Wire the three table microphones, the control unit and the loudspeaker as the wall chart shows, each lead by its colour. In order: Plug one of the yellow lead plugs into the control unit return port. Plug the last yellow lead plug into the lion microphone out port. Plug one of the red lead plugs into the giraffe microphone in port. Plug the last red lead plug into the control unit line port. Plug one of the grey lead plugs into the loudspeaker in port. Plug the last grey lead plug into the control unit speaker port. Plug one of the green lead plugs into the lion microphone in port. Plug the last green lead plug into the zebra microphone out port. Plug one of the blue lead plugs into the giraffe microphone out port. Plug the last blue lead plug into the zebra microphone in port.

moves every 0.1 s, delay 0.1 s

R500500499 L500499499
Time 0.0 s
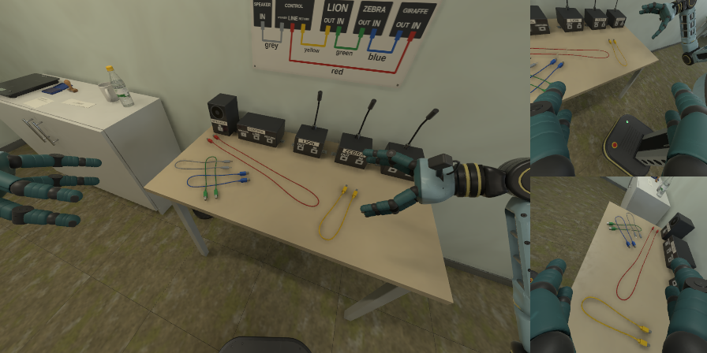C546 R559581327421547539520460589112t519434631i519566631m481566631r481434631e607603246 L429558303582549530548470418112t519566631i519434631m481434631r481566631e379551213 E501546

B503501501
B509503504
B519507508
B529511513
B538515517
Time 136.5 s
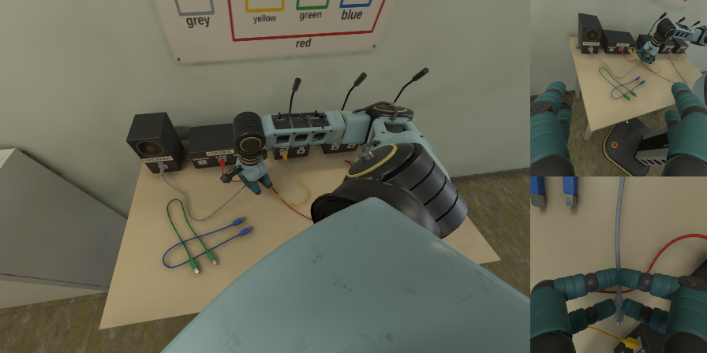C556 R489630334498600504431495573000t519495607i519505607m481510607r481490607e568577338 L401555231535549580593470478112t519566631i519434631m481434631r481566631e431548133 E455556

R463491503500477499500
R463497502500477499500
R463504503500477499500
R463510503500476499500
R463513504500476500500
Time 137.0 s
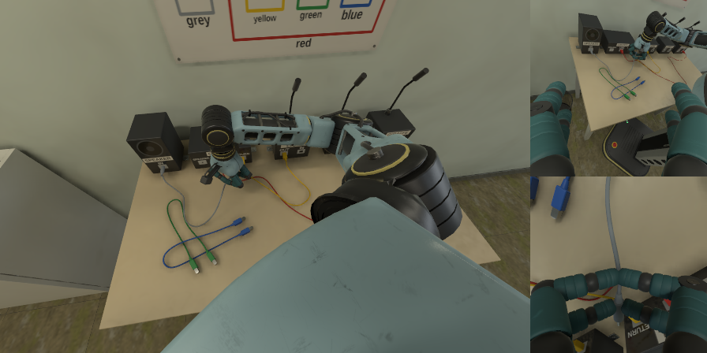C556 R473628335499600503411498545000t519495607i519505607m481510607r481490607e551585340 L401555231535549580593470478112t519566631i519434631m481434631r481566631e432548133 E455556

R463514504500476500500
R464514504500477500500
R464514505500477500500
R466515507500477500500
R469516510500476500500
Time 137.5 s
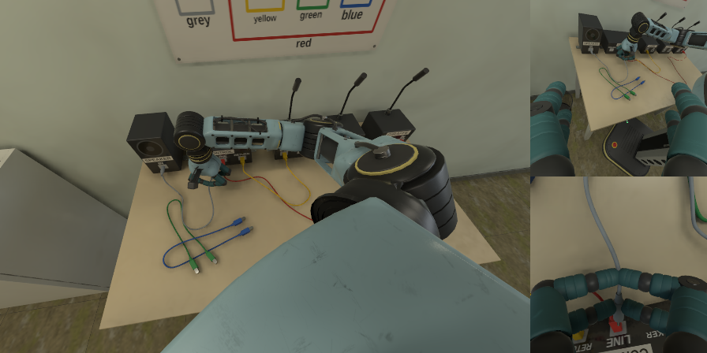C556 R457634337500600502401500512000t519495607i519505607m481510607r481490607e535587339 L401555231535549580593470478112t519566631i519434631m481434631r481566631e432548133 E455556

R476516513500478500500
R485515516500482501500
R493511515500488501500
R498506510
R501502505
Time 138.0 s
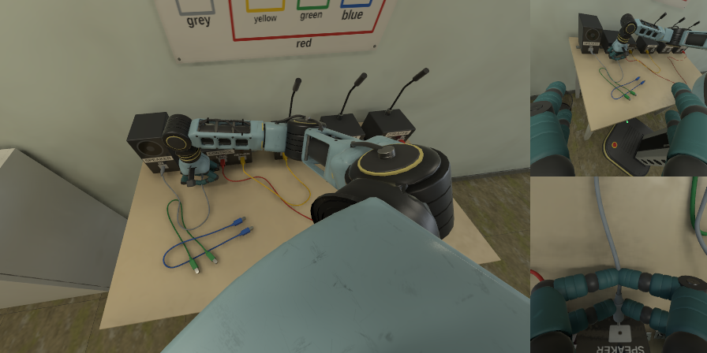C556 R449640343500600501401500484000t519495607i519505607m481510607r481490607e525587338 L401555231535549580593470478112t519566631i519434631m481434631r481566631e432548133 E455556

hold
hold
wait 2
R500499502
R500499504
R499499506499499500500
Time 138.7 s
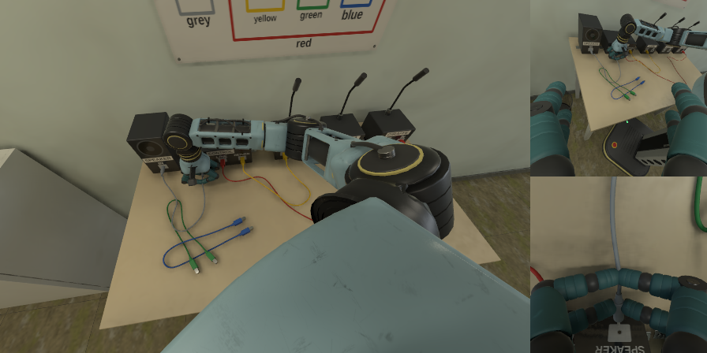C556 R449641343500600501401500484000t519495607i519505607m481510607r481490607e525587338 L401555231535549580593470478112t519566631i519434631m481434631r481566631e432548133 E455556

R499499506
R500500506
R500500506
R500500506
R500499505
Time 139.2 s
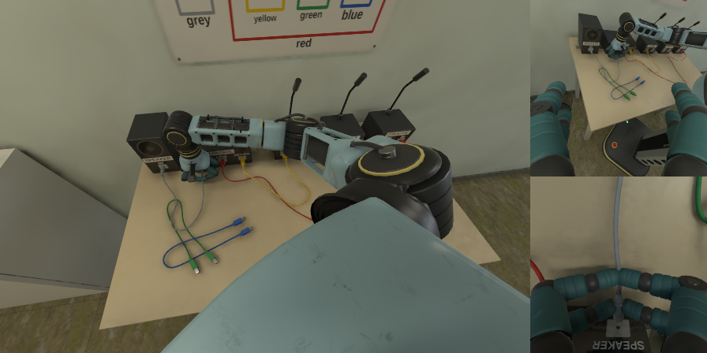C556 R448641346500600500401500483000t519495607i519505607m481510607r481490607e525586338 L401555231535549580593470478112t519566631i519434631m481434631r481566631e432548133 E455556

R501499503
hold
hold
R501500501
hold
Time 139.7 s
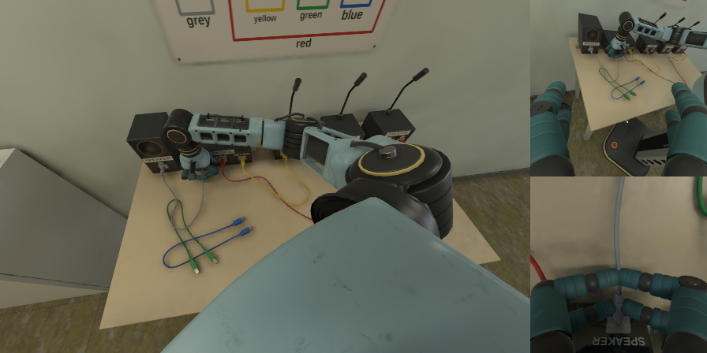C556 R448640347500600500401500483000t519495607i519505607m481510607r481490607e524586338 L401555231535549580593470478112t519566631i519434631m481434631r481566631e432548133 E455556

hold
R501499503
R500499505
R500499507
R500500508
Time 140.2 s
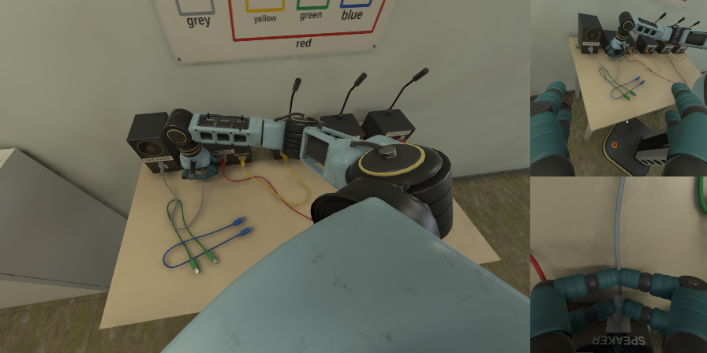C556 R448640348500600500401500483000t519495607i519505607m481510607r481490607e524586339 L401555231535549580593470478112t519566631i519434631m481434631r481566631e432548133 E455556

R500500509
R500500510t500512490
R499499511
R499500512
R500500510m500481483
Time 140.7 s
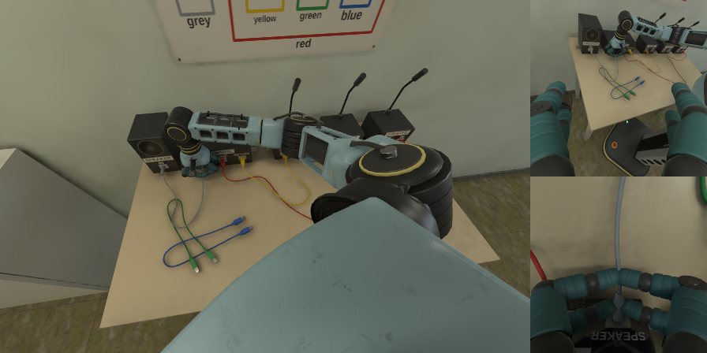C556 R447640351500600501402500483000t519495607i519505607m481510607r481490607e523585339 L401555232535549580593470478112t519566631i519434631m481434631r481566631e431548134 E455556

hold
hold
hold
R501500503
R502499498500500501500
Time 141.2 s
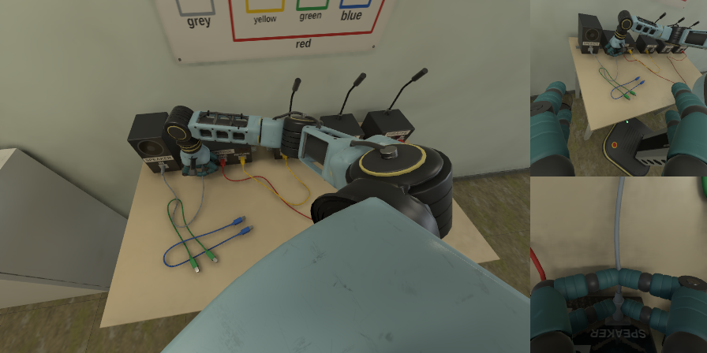C556 R447641352500600501402500482000t519495607i519505607m481510608r481490607e523585340 L401555232535549580593470478112t519566631i519434631m481434631r481566631e431548134 E455556

Rt500506494i500489490m500487489r500513489
R502499498t500496499i500502498m500498497r500502497
Rt500488502i500512502m500507501r500493501
R501499499t500487502i500514502m500508501r500492502
Rt500489502i500514502m500508501r500492502
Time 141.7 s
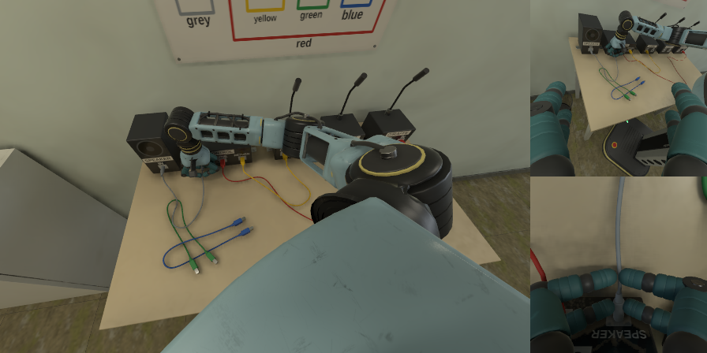C556 R448640350499600501402499482006t519488608i519510607m481513608r481487608e524585338 L401555231535549580593470478112t519566631i519434631m481434631r481566631e432548133 E455556

Rt500496501i500506501m500505501r500495501
Rm500502500r500499500
R501498499t500496500i500504500m500505500r500495500
R503490496e502495503
R505481493501501501500r500496500e506493505
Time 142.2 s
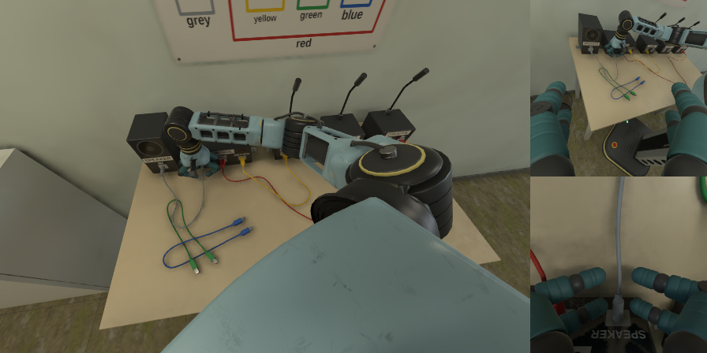C556 R447640350499600501402499482025t519480609i519521609m481520609r481480609e524585339 L401555231535549580593470478112t519566631i519434631m481434631r481566631e432548133 E455556

R512474489503504503500
R520474486505508506500
R528479484507512509500
R534483484508514511500
R537487484507515513500
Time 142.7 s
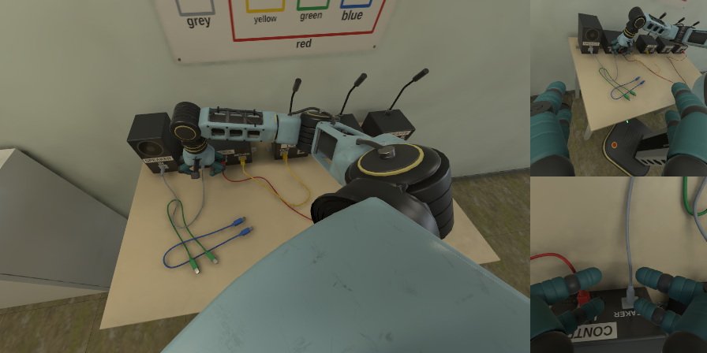C556 R454631345492599508401492492030t519477609i519523609m481523609r481477609e533584341 L401556231535549580593470478112t519566631i519434631m481434631r481566631e432548133 E455556

R538488484507516514500
R538489484505516513500
R539489483503517510500
R541489483499518506500
R543490482496519502500
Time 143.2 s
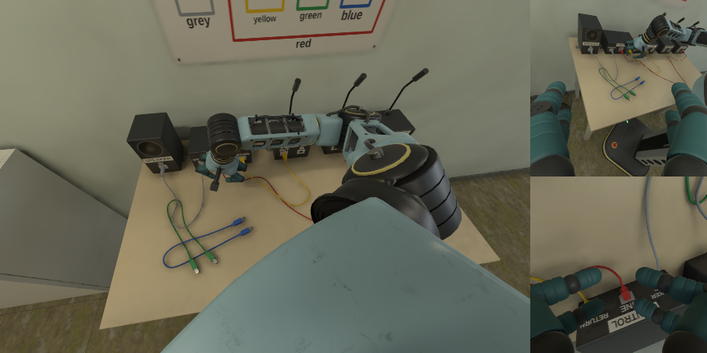C556 R469626338477595520404474513030t519477609i519523609m481523609r481477609e555582341 L401556231535549580593470478112t519566631i519434631m481434631r481566631e432548133 E455556

R544491482493520499500
R544491483492520497500
R539492485492517496500
R531494488494514496500
R520497492496509497500
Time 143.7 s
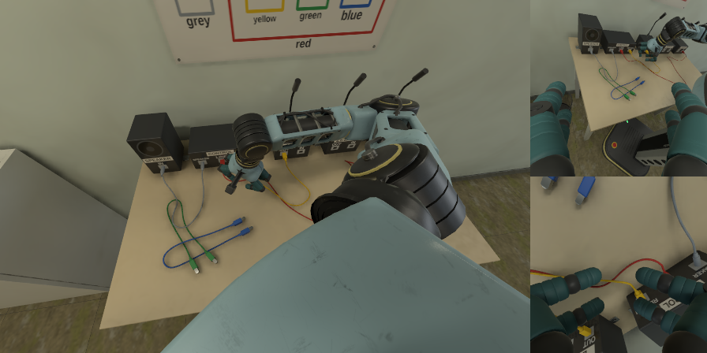C556 R486622331483597517411477541030t519477609i519523609m481523609r481477609e569573339 L401556231535549580593470478112t519566631i519434631m481434631r481566631e431548133 E455556

hold
hold
hold
hold
hold
Rt500495507i500505507m500505507r500495507
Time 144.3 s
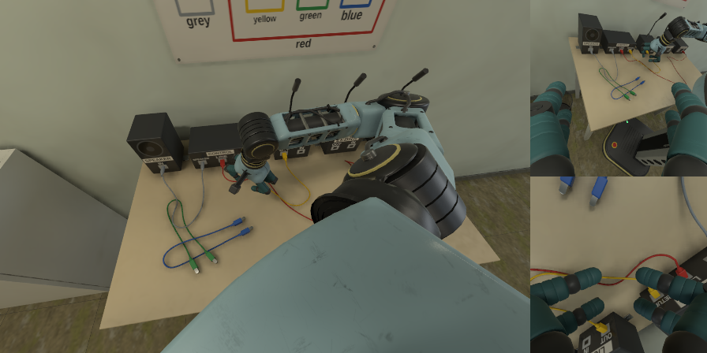C556 R490621330486598516414480546030t519477609i519523609m481523609r481477609e572571339 L401556231535549580593470478112t519566631i519434631m481434631r481566631e431548133 E455556

Rt500482517i500518518m500518518r500482518
Rt500468521i500533522m500533522r500467522
Rt500465515i500534516m500534516r500466516
Ri500528507m500528507r500472507
Rt500488501r500484501
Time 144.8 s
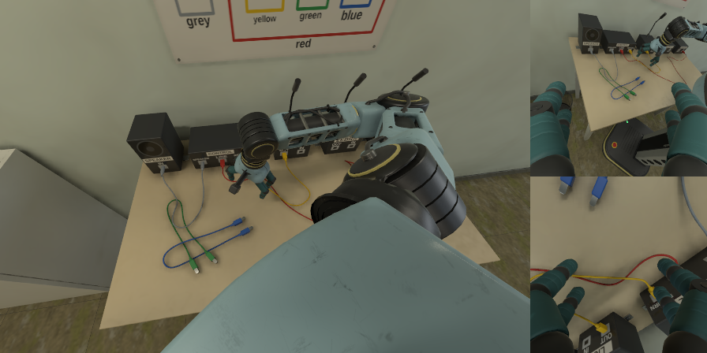C556 R490621330486598516414480546097t519442631i519555631m481555631r481445631e572571339 L401556231535549580593470478112t519566631i519434631m481434631r481566631e431548133 E455556

Rt500495500
hold
B500500499
B499501491
B496502476
B493503458
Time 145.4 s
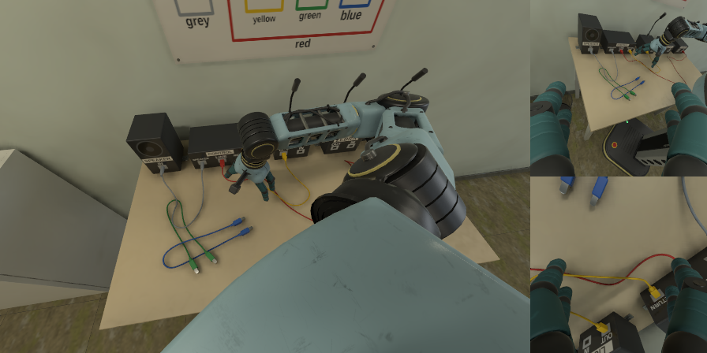C556 R490621330486598516414480546112t519434631i519566631m481566631r481434631e572571339 L401556231535549580593470478112t519566631i519434631m481434631r481566631e431548133 E455556

B490504444
B488506434
B487507429
B488506428
B489506433
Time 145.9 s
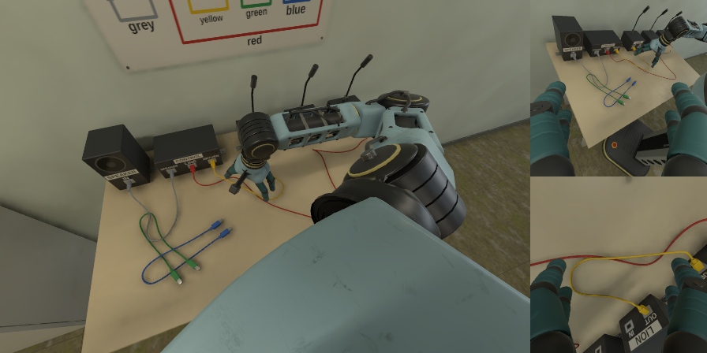C556 R490621330486598516414480546112t519434631i519566631m481566631r481434631e572571338 L401556231535549580593470478112t519566631i519434631m481434631r481566631e431548133 E455556

B491505443
B493504457
B495502473
hold
hold
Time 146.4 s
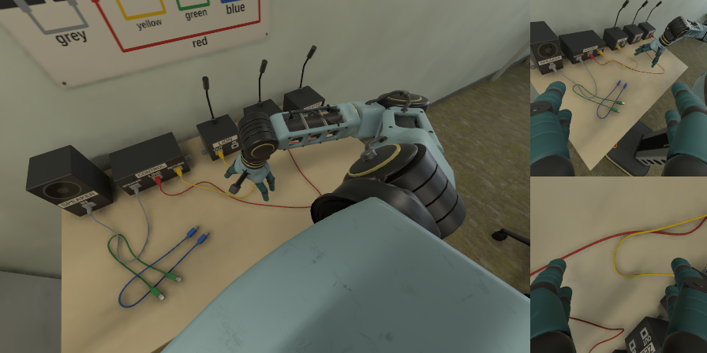C556 R490621330486598516414480546112t519434631i519566631m481566631r481434631e572571339 L401556231535549580593470478112t519566631i519434631m481434631r481566631e431548133 E455556

hold
hold
hold
hold
E506500
E527499
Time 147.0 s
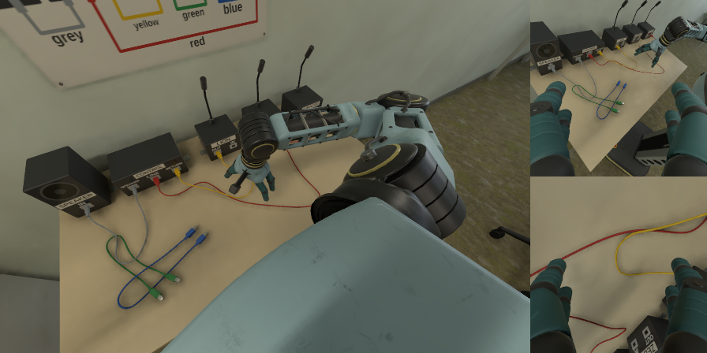C556 R490621330486598516414480546112t519434631i519566631m481566631r481434631e572571339 L401556231535549580593470478112t519566631i519434631m481434631r481566631e431548133 E455556

E557498
E585497
E598496
E588497
E559498
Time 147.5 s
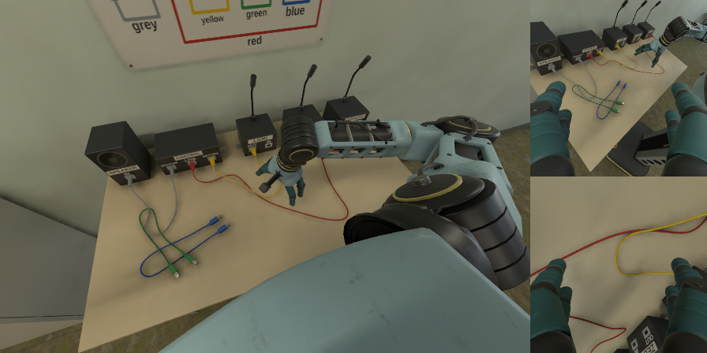C556 R517621329491598519430480569112t519434631i519566631m481566631r481434631e598571315 L403556260556549567583470453112t519566631i519434631m481434631r481566631e406548157 E471555

hold
hold
hold
hold
hold
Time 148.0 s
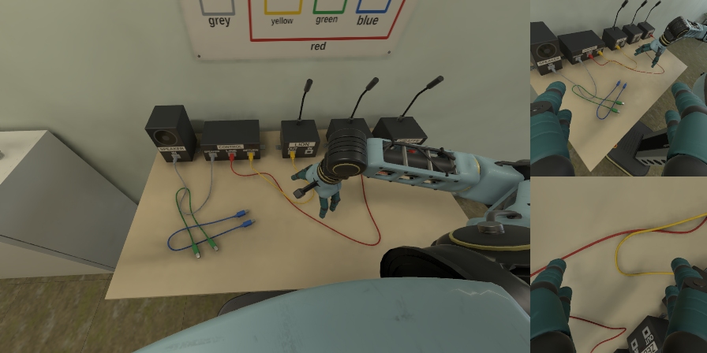C555 R535621324495598521445480581112t519434631i519566631m481566631r481434631e612571293 L410556279568549554572470437112t519566631i519434631m481434631r481566631e391548178 E483555

hold
Rt500506500i500494500m500494500r500506500 L504504504496498499500t500494500i500506500m500506500r500494500
Rt500512500i500488500m500488500r500512500 L507509511492495498500t500488500i500512500m500512500r500488500
L512515519486492497500t500488500i500512500m500512500r500488500
Rt500510499i500490499m500490499r500510499 L515519524483490497500t500489500i500511500m500511500r500489500
Rt500510499i500490499m500490499r500510499 L517521527481488497500t500489500i500511500m500511500r500489500
Rt500511500i500489500m500490500r500511500 L517523527480487496500t500489500i500511500m500511500r500489500
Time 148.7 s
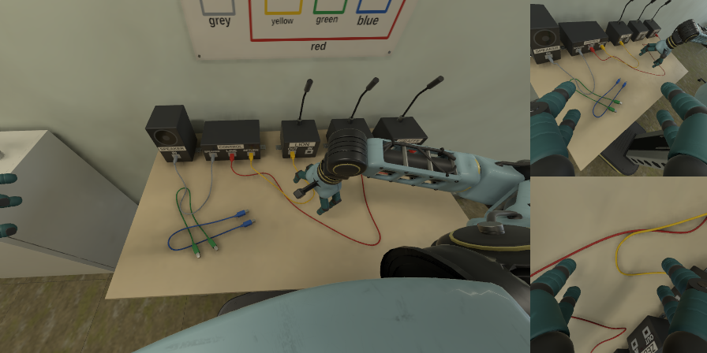C555 R535621324495598521445480581092t519446631i519554632m481554632r481445631e612571293 L413560284566554552575460447091t519553631i519446631m481446631r481554631e388546182 E483555

Rt500512500i500488500m500489500r500512500 L517523527480486496500t500489500i500511500m500511500r500489500
Rt500512500i500488500m500488500r500512500 L517523527481485497500t500489500i500511500m500511500r500489500
Rt500512500i500489500m500489500r500512500 L517523527481485497500t500489500i500511500m500511500r500489500
Rt500512500i500488500m500489500r500512500 L517523527482484498500t500488500i500511500m500511500r500489500
Rt500512500i500488500m500488500r500512500 L516523527482484498500t500488500i500512500m500512500r500488500
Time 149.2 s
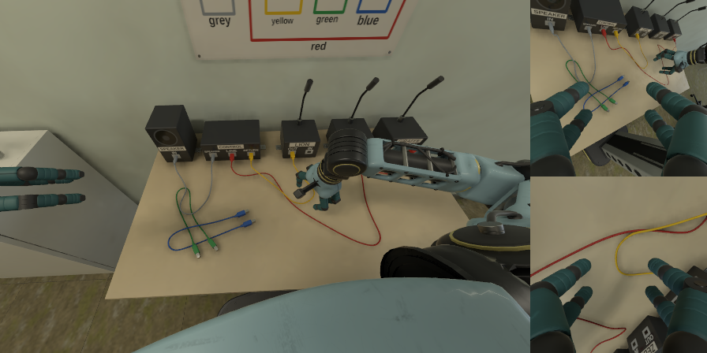C555 R535621324495598521445480581059t519464631i519539631m481539631r481461631e612571293 L420571296560565547579444477059t519536631i519461631m481461631r481539631e381546195 E483555

Rt500512500i500488500m500488500r500512500 L516523526482483498500t500488500i500512500m500512500r500488500
Rt500505500i500488500m500488500r500512500 L516524526482483498500t500494500i500512500m500512500r500488500
Rt500505500i500494500m500494500r500505500 L517524526483483498500t500495500i500506500m500506500r500494500
Ri500495500m500494500r500505500 L517524526483482499500i500506500m500506500r500494500
Rt500504499i500496499m500495499r500504499 L517523525483482499500t500493499i500507498m500507498r500493498
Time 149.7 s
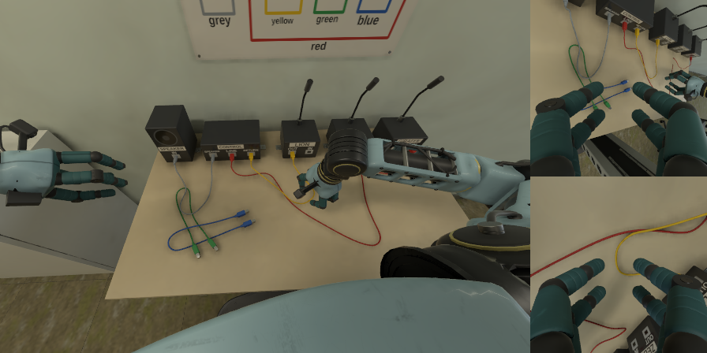C555 R535621324495598521445480581029t519477631i519523631m481524631r481477631e612571293 L426581308552575541578439511030t519522631i519477632m481477632r481523632e376552213 E483555

Rt500509497i500488496m500488496r500512496 L516523525484481500500t500499499i500502499m500502499r500498499
Rt500501500i500499500m500498500r500501500 L516523524484481500500i500501500m500501500r500499500
Rt500498501 L518524520485481501500t500502500
L520523516485480501500
L522524509486480501500e507505531
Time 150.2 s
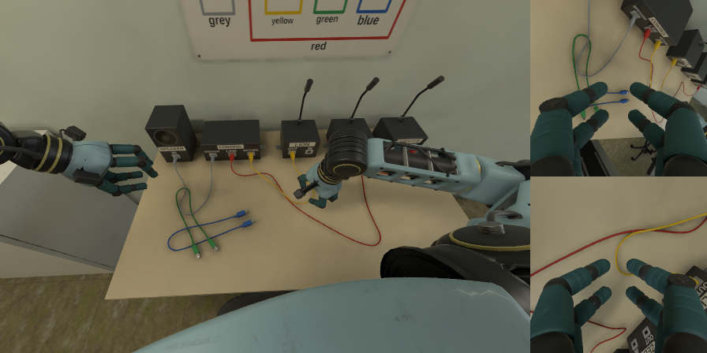C555 R535621324495598521445480581019t519482631i519518630m481517630r481482630e612571293 L433592318544583534570445546024t519520631i519480631m481480631r481520631e376559232 E483555

L524523503486480501500
Rm500501500 L526524498487480501500
L527523496487480502500
L527524496487479502500
L527523496487479502500
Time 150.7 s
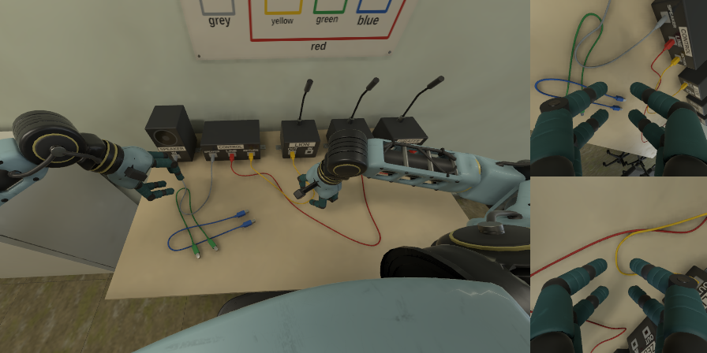C555 R535622324495598521445480581024t519480631i519520631m481520631r481480631e612571293 L443602320534590527553458574024t519520631i519480631m481480631r481520631e379562244 E483555

L527523496488479502500
L527523495488479503500
L528523495489479503500
L528523495489478504500
L528522495490478504500
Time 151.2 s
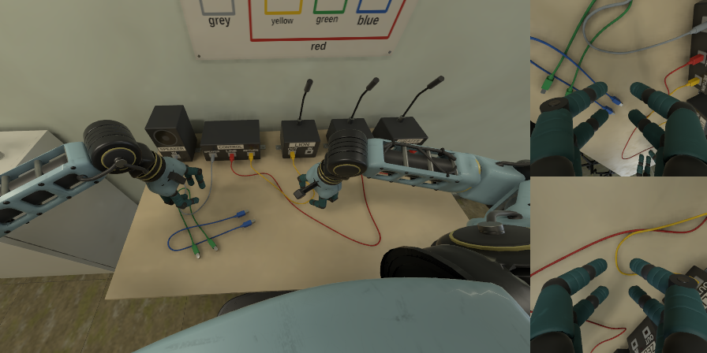C555 R535622324495598521445480581024t519480631i519520631m481520631r481480631e612571293 L454612319524595519527475593024t519520631i519480631m481480631r481520631e386566256 E483555

L528522495491478504500
L528522495491478504500
L529522495492478505500
L529522495492478505500
L529521495493478506500
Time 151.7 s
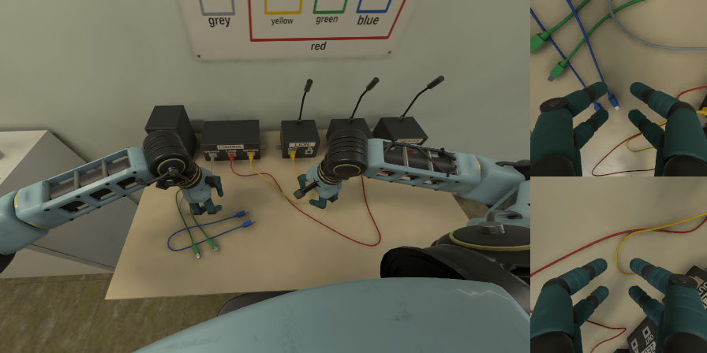C555 R535622324495598521445480581024t519480631i519520631m481520631r481480631e612571293 L466622317513599510497490599024t519520631i519480631m481480631r481520631e396570268 E483555

L526521495493478506500
L523520495494478506500
L516518496495481505500
L509514497496484504500
L503508498
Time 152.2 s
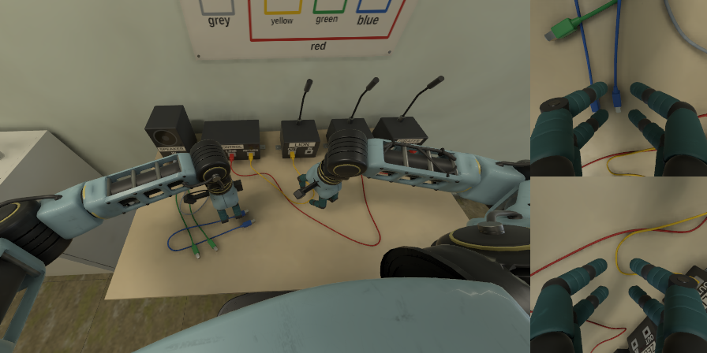C555 R535622324495598521445480581024t519480631i519520631m481520631r481480631e611571293 L476632315502600502466499594024t519520631i519480631m481480631r481520631e408576276 E483555

hold
L500501498500499501500
hold
hold
hold
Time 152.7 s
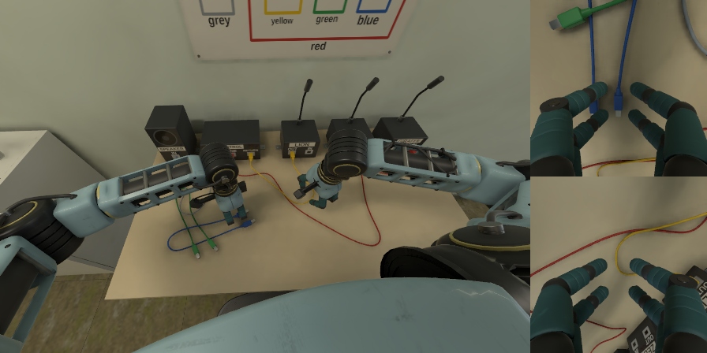C555 R535622324495598521445480581024t519480631i519520631m481520631r481480631e612571293 L477634315499600500458500591024t519520631i519480631m481480631r481520631e411577277 E483555

hold
R499499499 L499499499
R498499498 L499498498
hold
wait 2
L498505499t500497500i500503500m500503500r500497500
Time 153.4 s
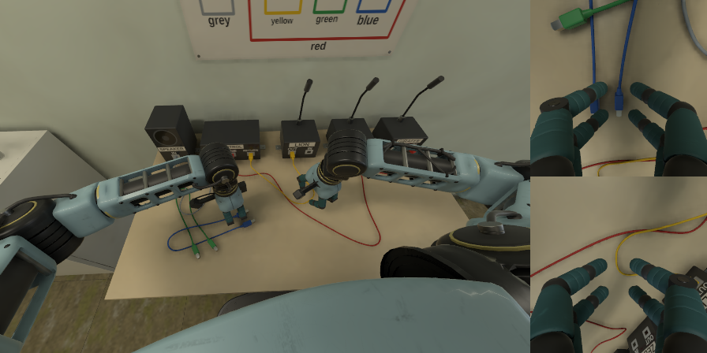C555 R535622323495598520445480581024t519480631i519520631m481520631r481480631e611571293 L477634315499600500458500591024t519520631i519480631m481480631r481520631e411577277 E483555

L497511498t500495499i500509497m500509497r500491497
L496515498t500497500i500503500m500503500r500497500
L496515498t500494498i500510496m500510496r500490496
L497514498t500501501i500498501m500498501r500502501
L498512498t500501501
